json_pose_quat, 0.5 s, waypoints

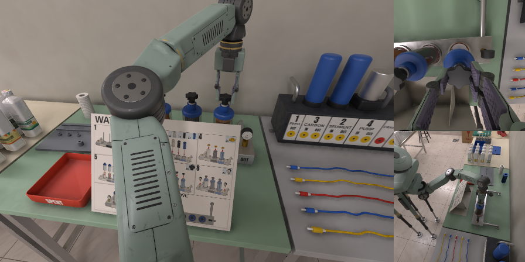R 804 -105 261, 0 0 -100, -21 -98 0, 37. Base. Camera 243 -1 543, 79 -1 -61, -1 -100 0
{"arm": {"position": [0.804, -0.105, 0.261], "rotation": [0.000, -0.994, 0.105, -0.001], "gripper": 0.037}, "base": [0.000, 0.000, 0.000]}

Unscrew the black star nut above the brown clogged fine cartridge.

{"arm": {"position": [0.804, -0.105, 0.262], "rotation": [0.000, -0.877, -0.480, -0.001], "gripper": 0.029}}
